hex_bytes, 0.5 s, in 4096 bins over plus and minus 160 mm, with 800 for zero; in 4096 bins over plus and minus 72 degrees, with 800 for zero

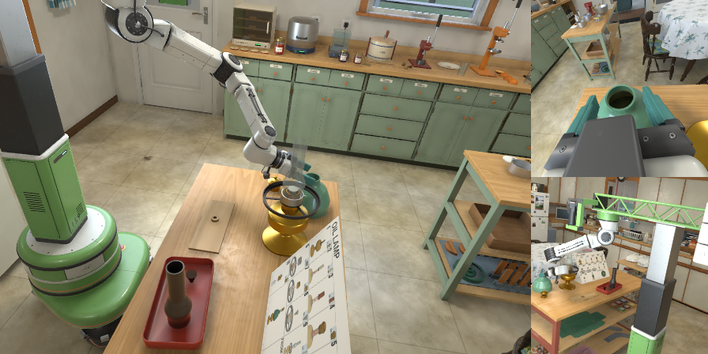R 224 696 1064, 91 42 5, 5 0 -100, 80. Base. Camera 840, 5 56 83, 100 -9 0

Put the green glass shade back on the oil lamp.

7FB7FE92480080080025F800800800
